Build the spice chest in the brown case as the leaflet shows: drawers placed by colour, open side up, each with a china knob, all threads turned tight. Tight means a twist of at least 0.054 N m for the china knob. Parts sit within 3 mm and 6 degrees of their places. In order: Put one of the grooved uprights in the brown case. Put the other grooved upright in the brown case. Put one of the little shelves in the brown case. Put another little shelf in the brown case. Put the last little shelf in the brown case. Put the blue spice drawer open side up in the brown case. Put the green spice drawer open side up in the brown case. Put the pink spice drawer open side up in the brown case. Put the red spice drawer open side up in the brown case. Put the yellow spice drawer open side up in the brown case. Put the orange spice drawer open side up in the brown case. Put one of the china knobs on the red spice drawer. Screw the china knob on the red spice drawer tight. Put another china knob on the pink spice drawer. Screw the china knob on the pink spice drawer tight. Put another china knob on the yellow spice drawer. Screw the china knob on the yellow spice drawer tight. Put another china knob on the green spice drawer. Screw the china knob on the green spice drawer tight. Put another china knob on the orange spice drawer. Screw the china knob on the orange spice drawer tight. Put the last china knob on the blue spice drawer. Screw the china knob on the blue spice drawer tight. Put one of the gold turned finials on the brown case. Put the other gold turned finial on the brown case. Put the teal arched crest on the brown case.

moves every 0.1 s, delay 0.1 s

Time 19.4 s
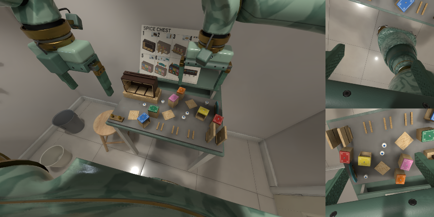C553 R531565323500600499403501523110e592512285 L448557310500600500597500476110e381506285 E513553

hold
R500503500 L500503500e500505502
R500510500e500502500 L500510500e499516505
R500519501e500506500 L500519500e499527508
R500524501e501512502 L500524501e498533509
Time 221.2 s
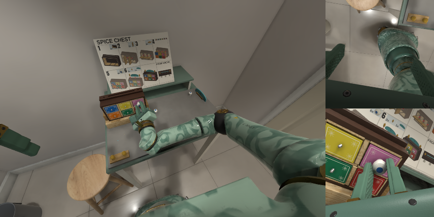C548 R470600348465501594577444530022e559585309 L419558269500600500596500526110e368515219 E484548

R500499500481500553500e505519483
R501500500481500553500
R501500500481501553500
R500499500480501554500e500519480
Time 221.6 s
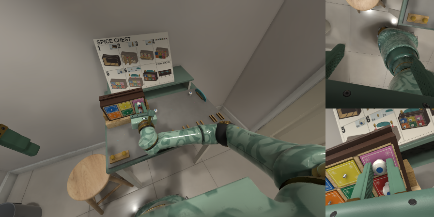C548 R470600348465501594591524534022e561594301 L419558269500600500596500526110e368515219 E484548

R500499500480501553500
R501500500481501552500
R500500500481501553500e498515478
R500500500480500553500
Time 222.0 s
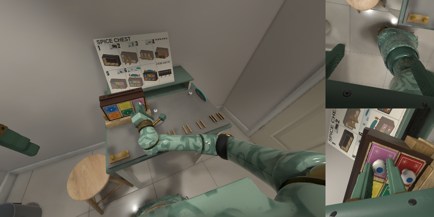C548 R470599348465501594544588516022e561602292 L419558269500600500596500526110e368515219 E484548

R500500499480500553500
R500500499480501553500e494514476
R500500500480501553500
R500500500482501550500
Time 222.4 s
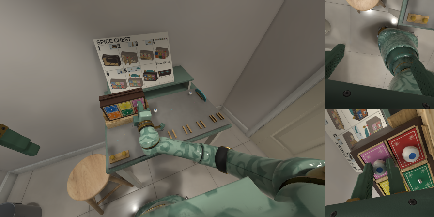C548 R469599348465501594468594487022e559608282 L419558269500600500596500526110e368515219 E484548

R501500500488500532500
R501500500495500512510
R500500500500500501509
hold
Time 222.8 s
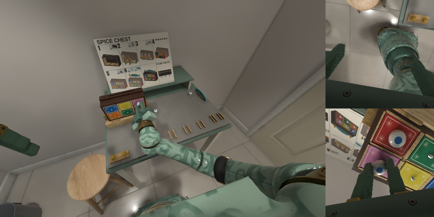C548 R470599348465501594428564473031e557611275 L419558269500600500596500526110e368515219 E484548

R500499499500500500500
hold
hold
hold
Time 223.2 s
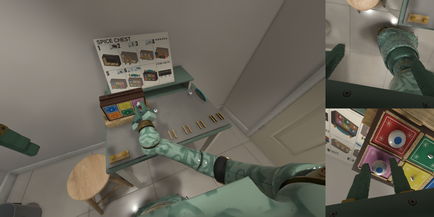C548 R470599348465501594428564473031e557611275 L419558269500600500596500526110e368515219 E484548

R500499500508500478500e505494514
R500499500517500456500
R501500500520499447500
R501500500519499446500e507487526
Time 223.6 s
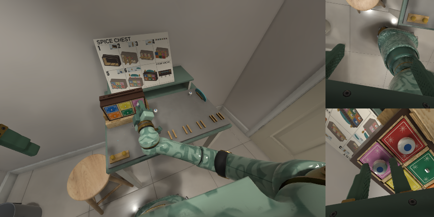C548 R469599348465500594461591485031e558609280 L419558269500600500596500526110e368515219 E484548

R500499500519500447500
R500499500520500447500
R500500500520500447500e503483524
R500500500519500447500
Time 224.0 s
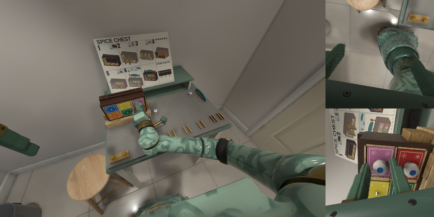C548 R470599348465500594538592514031e561603290 L419558268500600500596500526110e368515219 E484548

R500500500519500447500
R500499500519500447500e500481521
R501499500520499446500
R501499500520499446500
